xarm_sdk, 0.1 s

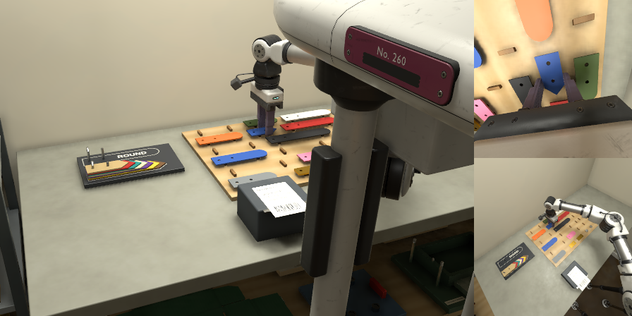R 860 -113 31, 0 0 -100, 100 -1 0, 39. Base. Camera -343 493 620, 82 -35 -45, -39 -92 1
arm.set_servo_cartesian([860.0, -113.0, 31.2, -179.8, 0.1, 89.5])
arm.set_gripper_position(301)
base.move(0.0, 0.0, 0.0)

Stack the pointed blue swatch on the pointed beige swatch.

arm.set_servo_cartesian([860.0, -113.0, 35.7, -179.8, 0.1, 89.5])
arm.set_gripper_position(224)
base.move(-0.2, 0.0, 0.0)
